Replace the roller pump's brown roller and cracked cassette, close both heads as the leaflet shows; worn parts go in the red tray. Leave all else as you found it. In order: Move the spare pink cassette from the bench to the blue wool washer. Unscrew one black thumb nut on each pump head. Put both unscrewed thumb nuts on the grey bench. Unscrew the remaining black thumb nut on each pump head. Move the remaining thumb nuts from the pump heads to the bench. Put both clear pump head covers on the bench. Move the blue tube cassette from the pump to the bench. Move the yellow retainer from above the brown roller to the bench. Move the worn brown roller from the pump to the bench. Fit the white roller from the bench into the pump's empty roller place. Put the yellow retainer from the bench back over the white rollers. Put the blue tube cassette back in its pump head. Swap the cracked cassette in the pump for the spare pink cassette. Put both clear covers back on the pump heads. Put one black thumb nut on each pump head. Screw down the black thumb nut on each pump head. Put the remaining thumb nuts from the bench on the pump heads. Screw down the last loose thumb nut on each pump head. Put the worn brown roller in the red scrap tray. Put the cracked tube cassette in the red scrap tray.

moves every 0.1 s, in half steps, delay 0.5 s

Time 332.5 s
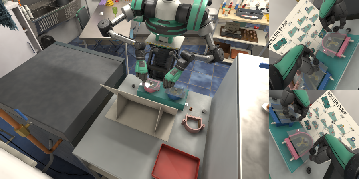C548 R511681439500600500509500400017t515524625i515569626m507543571r491541562l479539557e443627519 L548680422499600499580501560016t515475624i515432626m507456570r490459563l479460557e637661475

R527498537t503512499r500499501 L457502502i501510498m500500501r500501501
R499500563 L447498463
R468502537t500501500 L480498455i500501500
R451502503 L519498460
R445500497 L533498454i500499501
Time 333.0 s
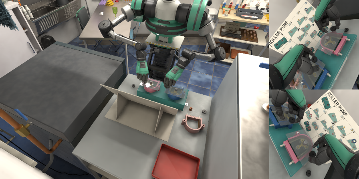C548 R513680436500600501509501400024t513516625i515569626m506543573r490541565l479539560e445627515 L550679426499600499580501560020t515475624i514424627m506457573r490459565l478460559e641660478

R442500491t500499500i499495499e479480527 L537500455t491498499
R469502458i499488498 L551500489
R498500433i500490498 L550502533t494493499
R530498462i499498499 L517500545t500499500
R549498500i500501500 L481500542
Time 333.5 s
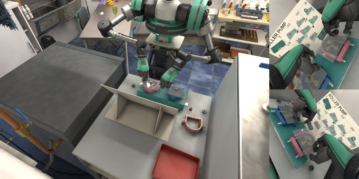C548 R513680443501600500510499401017t515526624i517573627m506544574r490540566l479539560e442628521 L544680422499600500580501559017t523476625i515432625m506457574r491460566l478461559e634661473

R559500508 L468498549
R558498512t511501501i500502501 L464500548i501506498
R541498548t519506501 L454500507i502510498
R514496565t521513500 L454498465i500504499
R476502535t506506500e476490535 L487500452i500500501
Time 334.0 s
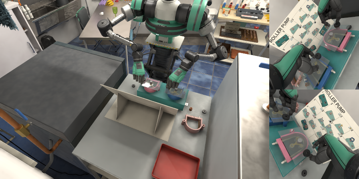C548 R507681434500600501509501400015t512525624i515566625m506544574r490540566l479539560e443626518 L554680422499600499580501560015t513474624i515431626m506457574r491460566l478461559e643658478

R453502500t498501500 L520500459
R444500496t495499500 L531498453
R441502492 L534500455t492497500
R468502460t498499500i499490498 L549500492t491491499
R500500434i500492498 L552502534e554490542
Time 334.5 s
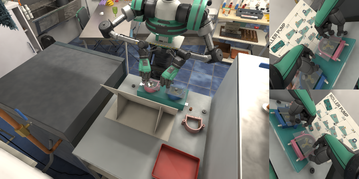C548 R516680443500600500509500400016t518525624i515569626m506544574r490540566l479539560e444628518 L543680425499600499580501560015t515474624i515433625m506457574r491460566l478461559e634662474

R532498463i500498499 L517500545t500499500
R549498500 L481500542
R557498507i500501501 L468500549t502501500
R558498512t511501501e522506471 L464500548i501506499
R543498549t520505502e499502502 L453500509i502511498
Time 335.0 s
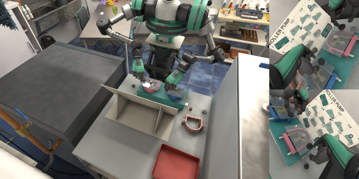C548 R505681439500600500509500400016t515526624i515570626m506544574r490540566l479539560e441626523 L551680417499600500580501560016t514475625i515431626m506457574r491460566l478461559e639659474

R519496568t524511501 L453498466i500504499
R478502536t508506500 L489500453
R453500500t498501500 L522498457i500499500
R442502495t495499500 L529498452
R438502490 L531500456t492497499
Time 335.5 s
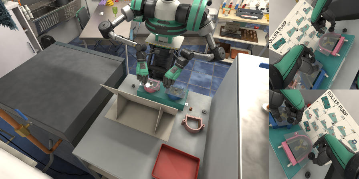C548 R513681435500600501509501400025t498516623i515568626m506544574r490540566l479539560e446627515 L548680428500600499580501560017t515475624i515429626m506457574r491460566l478461559e640661478

R464504459t498499500i499490498 L546500493t491491499
R499500436i500493498 L551502536t497495499
R532498463i499499500 L519500546t500499500
R549496500e520502470 L481500542t502500500
R557498507 L469500547
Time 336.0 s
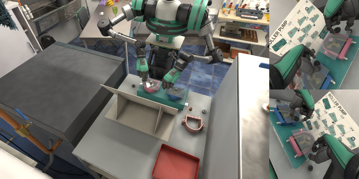C548 R510680442500600499510499401019t517526625i516577627m506544574r490540566l479539560e441626522 L547680419499600500580501560023t521482625i515432625m506457574r491460566l478461559e635661473

R557498511498498499500t510502501 L464500548
R541498548t519507501 L453500509i501510499
R516496566t520514500 L453498466
R478502536t506506499 L489498453i500501500
R453504500t498501500 L522500457
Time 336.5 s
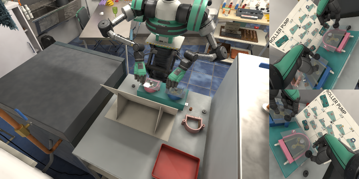C548 R509681434500600501509501400017t506524624i515568626m506544574r490540566l479539560e444626517 L553680423499600499580501560018t514474624i514426626m506456574r491460566l478461559e642659477

R442500495 L529500452t498500500i500499500
R439502505t496499500i499497499 L524500449t491498500
R464502509t498499500i500490498 L510498464t490491499
R488502504i501492498 Lt496493499
Ri500498500 Lt500498499
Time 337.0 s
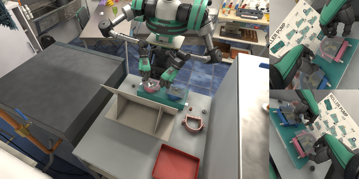C548 R515681444500600499510499400014t520527624i515568626m506544574r490540566l479539560e443628520 L543680423499600500580501560015t517474624i515433625m506457574r491460566l478461559e634661473

R502498501i500501501 L502500501t502500500
hold
L500500500
hold
hold
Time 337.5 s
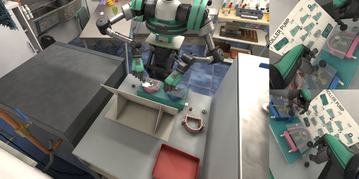C548 R505681443500600500510500400015t515526624i515567625m506544574r490540566l479539560e439626526 L547680415499600500580501560015t513474624i515432625m506457574r491460566l478461559e635659471

hold
R506498459e513494468 L534500525
R511496427 L557500549e560492548
R530496450 L528500550
R545500495 L483500539
